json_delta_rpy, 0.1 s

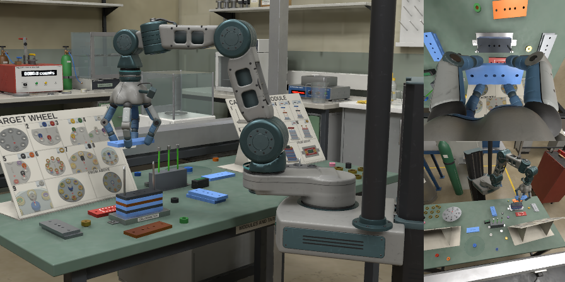R 589 51 1072, 0 0 -100, 97 26 0, 70, tips 0 -44 157, 44 0 157, 0 45 157, -45 0 157. Base. Camera -112 1550 1342, 30 -94 -16, -95 -30 1

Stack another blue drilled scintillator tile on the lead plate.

{"arm": {"position": {"x": -7.3, "y": 4.2, "z": -6.3}, "grip": 0.34}}
